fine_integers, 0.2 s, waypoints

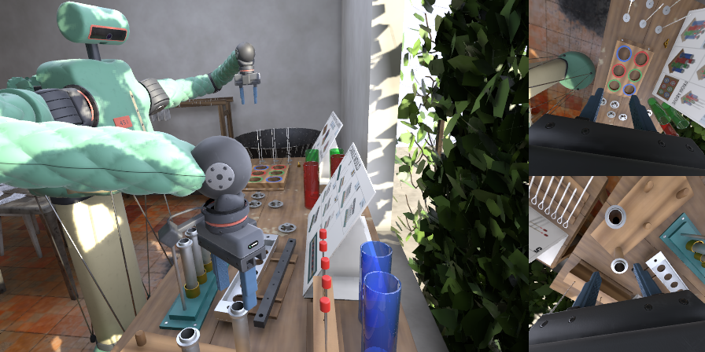R 763 -580 176, 0 0 -100, -86 50 0, 58. L 465 432 373, 0 0 -100, 99 17 0, 46. Camera 946 -962 510, -28 90 -32, 96 27 -7
76273,-57970,17610,-15641,27237,0,5800,46476,43185,37285,-20195,-24029,48,4646

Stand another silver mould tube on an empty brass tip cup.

76103,-57570,15857,-15639,27249,-12,5800,46460,43190,37288,-20202,-24033,62,4646
